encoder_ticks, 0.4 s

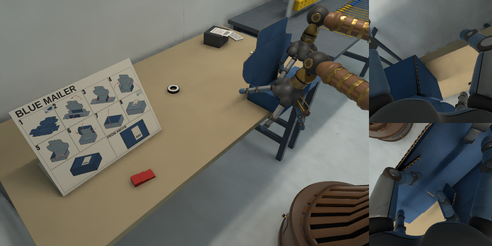R joints 11 2 -24 94 10 -91 14, 554 -98 53, 4 17 -98, 100 -1 4, 52, tips 0 -38 178, 132 0 168, 0 33 177, -131 0 169. L joints -22 -13 0 101 -14 -70 -42, 510 131 15, 37 9 -92, -37 93 -6, 171, tips 0 95 179, 146 0 158, 0 -95 179, -146 0 158. Torso joints 578. Base. Camera 129 984 748, 54 -51 -68, -69 -72 -1
2177,2072,1780,3116,2164,1007,2202,52,0,-38,178,132,0,168,0,33,177,-131,0,169,1794,1901,2043,3199,1886,1248,1571,171,0,95,179,146,0,158,0,-95,179,-146,0,158,578,0,0,2048

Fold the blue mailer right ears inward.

2216,2009,1825,3214,2128,1019,2128,60,0,-39,179,146,0,158,0,41,179,-145,0,158,1788,1917,2034,3174,1858,1221,1580,169,0,95,179,145,0,158,10,-93,179,-146,0,158,578,0,0,2048
